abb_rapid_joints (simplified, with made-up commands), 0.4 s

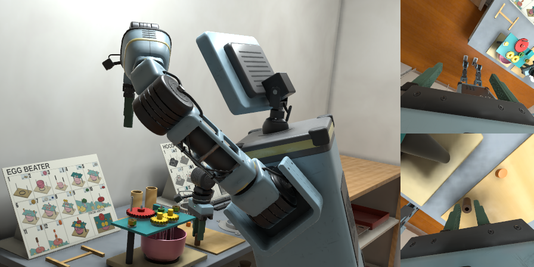R joints 113 78 -120 123 76 -68 7, 353 -384 865, 0 0 -100, 65 -76 0, 31. L joints 152 31 -90 88 -52 112 -116, 407 161 1331, 0 0 -100, 0 -100 0, 110. Torso joints 464. Base. Camera -104 1510 1544, 24 -96 -16, -96 -26 9
T_ROB_R: MoveAbsJ [113.4,77.9,-119.8,122.6,76.3,-67.8,6.6], v10, fine, tool0;
T_ROB_R: g_MoveTo 30.8;
T_ROB_L: MoveAbsJ [151.9,31.3,-89.8,87.5,-52.5,112.3,-116.0], v10, fine, tool0;
T_ROB_L: g_MoveTo 110.0;
Set_torso [463.8];
Set_base [0.0,0.0,0.0];

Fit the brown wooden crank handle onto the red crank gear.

T_ROB_R: MoveAbsJ [112.2,77.4,-120.1,122.0,75.4,-66.6,6.9], v30, fine, tool0;
Set_base [0.0,0.2,0.0];
